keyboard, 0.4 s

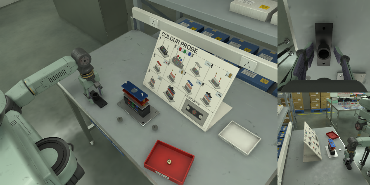R -315 792 765, 0 100 0, 75 0 66, 56. Base. Camera 820, -8 72 69, 99 11 0

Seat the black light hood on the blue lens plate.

> f5
